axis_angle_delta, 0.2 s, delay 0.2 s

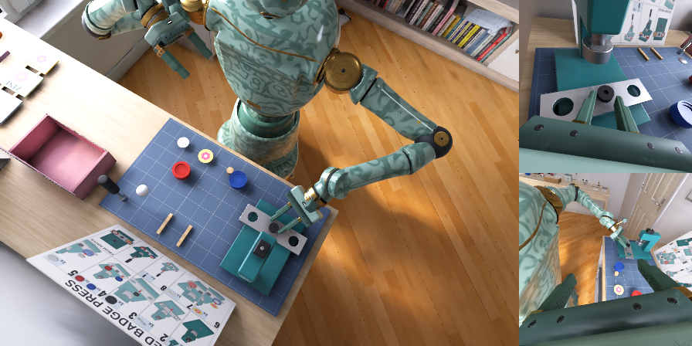R 334 -94 1141, 11 87 -48, 93 8 36, 110. L 533 293 896, 74 -39 -55, -46 -89 1, 33. Base. Camera 760 278 1815, -34 -11 -93, -49 87 8

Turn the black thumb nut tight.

right position: 0.1 -0.1 0.0
left position: 3.3 -1.0 0.0; rotation: 0.09 0.68 -0.73 0.2; gripper: 3.2
base: 0.0 0.0 0.0
